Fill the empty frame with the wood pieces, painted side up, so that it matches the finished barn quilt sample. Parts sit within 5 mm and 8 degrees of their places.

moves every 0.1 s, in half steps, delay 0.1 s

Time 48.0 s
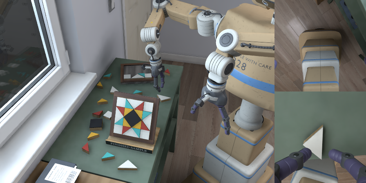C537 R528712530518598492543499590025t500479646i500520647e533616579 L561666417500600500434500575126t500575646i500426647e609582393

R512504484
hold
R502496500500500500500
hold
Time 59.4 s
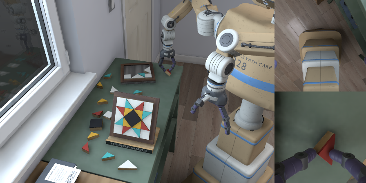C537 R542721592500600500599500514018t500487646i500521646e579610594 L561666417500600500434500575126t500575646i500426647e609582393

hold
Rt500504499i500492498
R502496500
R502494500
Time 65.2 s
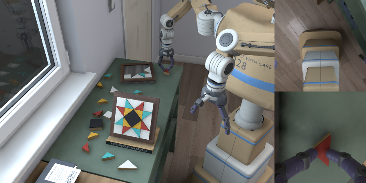C537 R541718592500600500599500515012t500488646i500516647e578609594 L561666417500600500434500575126t500575646i500426647e609582393

R464430491500470500500e479460493
R435438486500454500500e448468492
R406462480500440500500e416488491
R396490480500438500500e399508488
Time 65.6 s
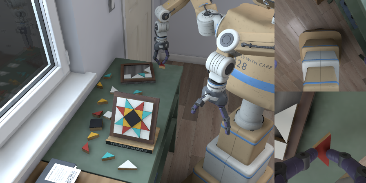C537 R530706590500600500592500540012t500488646i500516647e574601593 L561666417500600500434500575126t500575646i500426647e609582393

R400506479500444500500e402518483
R418512482500456502500e420522482
R450512490500474502500
R475508494500488502500
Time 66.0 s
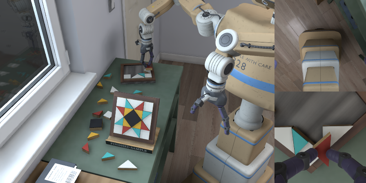C537 R509708586501600500569500572012t500488646i500516647e553605589 L561666417500600500434500575126t500575646i500426647e609582393

hold
hold
hold
hold
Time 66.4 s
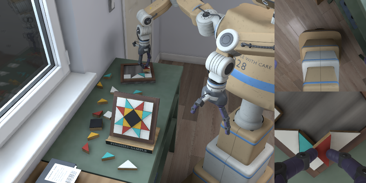C537 R507709585500600500568500573012t500488646i500516647e551605588 L561666417500600500434500575126t500575646i500426647e609582393

R500502500
R500506500
R502510500
R504514501
R504514499
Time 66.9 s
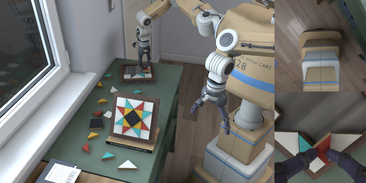C537 R507711586500600500568500573012t500488646i500516647e550607588 L561666417500600500434500575126t500575646i500426647e609582393

R506514499
R508512497
R514508496
R512504496
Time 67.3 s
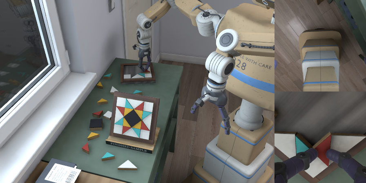C537 R508715585500600500568500573012t500488646i500516647e549607588 L561666417500600500434500575126t500575646i500426647e609582393

R510502498
R506500499
hold
hold
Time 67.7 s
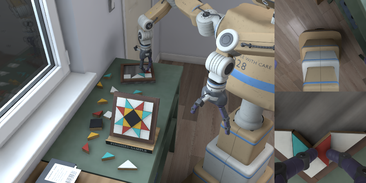C537 R509716585500600500568500573012t500488646i500516647e549607588 L561666417500600500434500575126t500575646i500426647e609582393

Rt500511495i500482492
Rt500503498i500490496
Rt500495500i500500499
Rt500492500i500504500
Rt500492500
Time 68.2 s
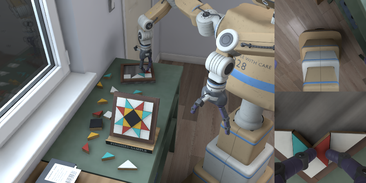C537 R509716585500600500568500573013t500486646i500515646e549607588 L561666417500600500434500575126t500575646i500426647e609582393

hold
Rt500498500
hold
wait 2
R502484500500504500500
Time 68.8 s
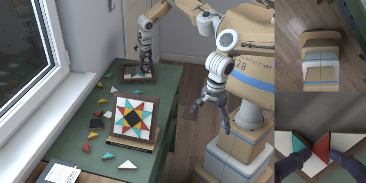C537 R509716585500600500568500573024t500479646i500520647e549607588 L561666417500600500434500575126t500575646i500426647e609582393

R502464498500510500500
R499454482500528500500
R492456459500554500500e502506502
R482468440500570500500
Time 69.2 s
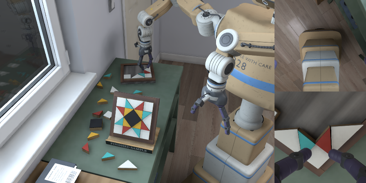C537 R508709582500600500579500561024t500479646i500520647e552605589 L561666417500600500434500575126t500575646i500426647e609582393

R477478429500576498500
R476486423500578498500
R475492419500578500500
R475496419500576500500
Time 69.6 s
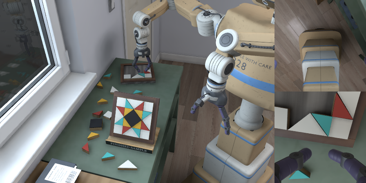C537 R503705567500600500600500509024t500479646i500520647e547609587 L561666417500600500434500575126t500575646i500426647e609582393

R475498417500578500500
R475500417500580500500
R475502417500580500500
R472506413500582500500
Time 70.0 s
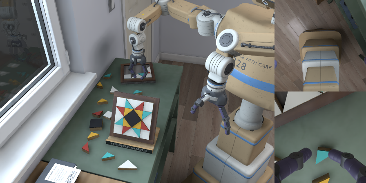C537 R496706546500600500584500446024t500479646i500520647e532615578 L561666417500600500434500575126t500575646i500426647e609582393

R474508413500582500500
R474512413498580500500
R474516413498578500500
R478516426500564500500
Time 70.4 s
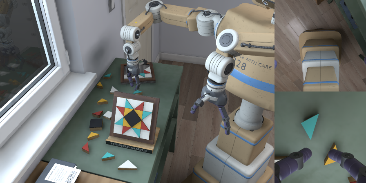C537 R490709530500600500545500411024t500479646i500520647e523619569 L561666417500600500434500575126t500575646i500426647e609582393

R485514446500546502500e466514451
R493508467500528502500e479504467
hold
R504498497
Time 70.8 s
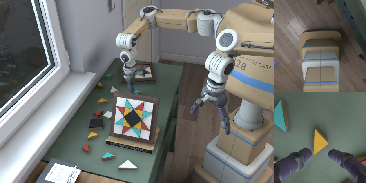C537 R487712519500600500516500401024t500479646i500520647e516623559 L561666417500600500434500575126t500575646i500426647e609582393

hold
hold
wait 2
R504494501
hold
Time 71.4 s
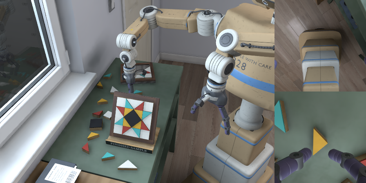C537 R487712519500600500517500401024t500479646i500520647e516623559 L561666417500600500434500575126t500575646i500426647e609582393

hold
hold
R502510500
R502526500
R504532499
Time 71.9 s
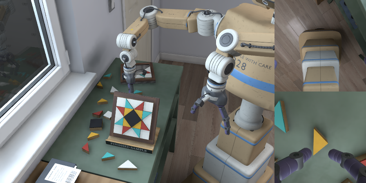C537 R487713519500600500517500401024t500479646i500520647e516623559 L561666417500600500434500575126t500575646i500426647e609582393

R504532499500502500500
R504524499
R502512500
hold
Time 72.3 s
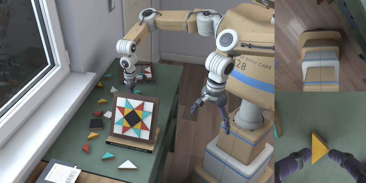C537 R487720519501600500516500401024t500479646i500520647e515625557 L561666417500600500434500575126t500575646i500426647e609582393

hold
hold
Rt500505500i500495500
hold
Ri500495500
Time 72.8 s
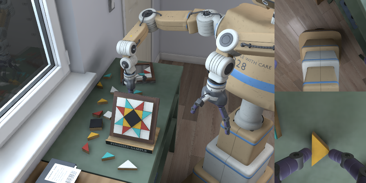C537 R487721519500600500516500401023t500480646i500519647e515626557 L561666417500600500434500575126t500575646i500426647e609582393

Rt500505500i500495500
Ri500495500
Rt500504500i500495500
Rt500499500i500494500
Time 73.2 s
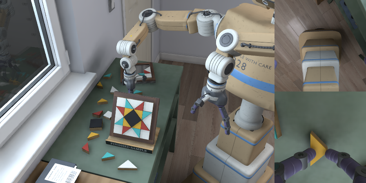C537 R487720519500600500516500401012t500486646i500514647e515626557 L561666417500600500434500575126t500575646i500426647e609582393

Rt500505498i500493497
Rt500510496i500486494
Rt500515494i500481490
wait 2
R504498499
R504496499
R504484499
R504462501500498500500
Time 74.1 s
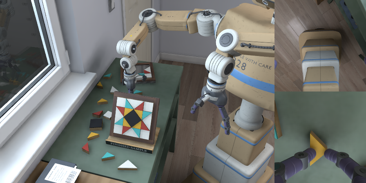C537 R487720519500600500516500401011t500486646i500514647e515626557 L561666417500600500434500575126t500575646i500426647e609582393

R509444519500490500500
R516430552500480500500
R525438585500470500500
R529460609500466500500
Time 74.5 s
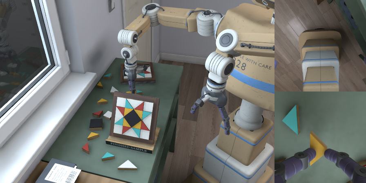C537 R489708527500600500526500404011t500486646i500514647e519621564 L561666417500600500434500575126t500575646i500426647e609582393

R533478620500466500500
R534488624500466500500
R535494620500466498500e567482550
R533500620502466498500
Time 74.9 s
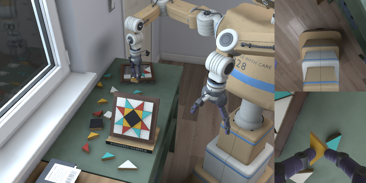C537 R495704553500600500550500414011t500486646i500514647e534614580 L561666417500600500434500575126t500575646i500426647e609582393

R532506616502468500500
R532512614502470502500
R527514597500474502500
R521514568500482500500
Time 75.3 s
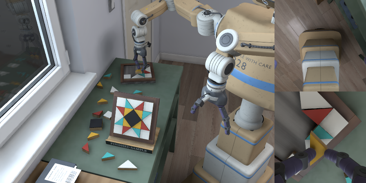C537 R502707578500600500569500427011t500486646i500514647e547610587 L561666417500600500434500575126t500575646i500426647e609582393

R512508539500490502500
R506502515502496502500
hold
hold
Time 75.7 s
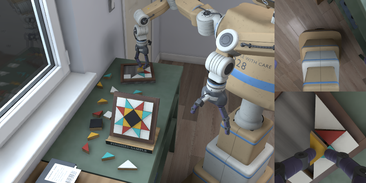C537 R504709586500600500574500432011t500486646i500514647e549609588 L561666417500600500434500575126t500575646i500426647e609582393

hold
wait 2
R502496498
hold
hold
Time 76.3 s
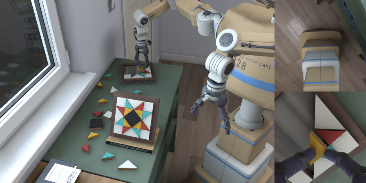C537 R503709585500600500573500432011t500486646i500514647e549609588 L561666417500600500434500575126t500575646i500426647e609582393

hold
R504502497
R501506496498498500500
R501510496
R504514499500500500500
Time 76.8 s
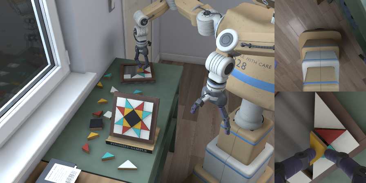C537 R503710585500600500574500433011t500486646i500514647e549609588 L561666417500600500434500575126t500575646i500426647e609582393

R504516499
R504514499
R508510497
R510508496
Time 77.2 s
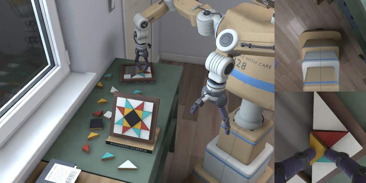C537 R503714585500600500574500433011t500486646i500514647e547611587 L561666417500600500434500575126t500575646i500426647e609582393

R510504496
R508502497
hold
hold
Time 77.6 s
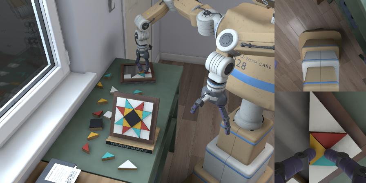C537 R505716584500600500574500433011t500485646i500513647e547611588 L561666417500600500434500575126t500575646i500426647e609582393

hold
Rt500512495i500482492
Rt500505497i500492496
Rt500497499i500503499
Rt500494500i500507500
Rt500494500i500508500
Rt500496500
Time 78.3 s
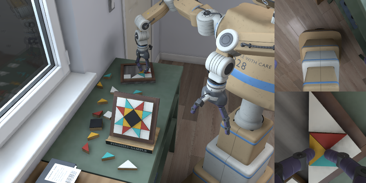C537 R505716584500600500574500433015t500483646i500515646e547611588 L561666417500600500434500575126t500575646i500426647e609582393

Rt500499500i500502500
hold
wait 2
R502484498
R501464496500498502500
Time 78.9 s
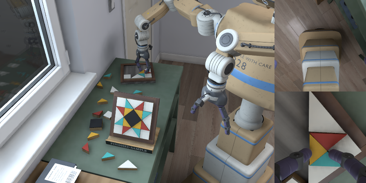C537 R505716584500600500574500433024t500479646i500520646e547611588 L561666417500600500434500575126t500575646i500426647e609582393

R502454471498490502500
R499456431494482503500e504498501
R496466399492476503500e494508499
R494480386493476505500
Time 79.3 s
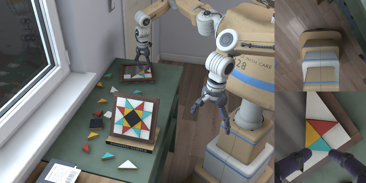C537 R504708577499600498578500438024t500479646i500520646e550609589 L561666417500600500434500575126t500575646i500426647e609582393

R494490382494478503500
R493494380492478503500
R495498379492478503500
R496500381492478503500
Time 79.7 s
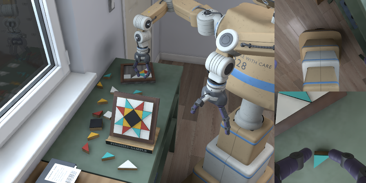C537 R502706551496600493588500453024t500479646i500520646e543612585 L561666417500600500434500575126t500575646i500426647e609582393

R496502381492478503500
R493504378492478501500
R493508380492478501500
R493510380490478504500
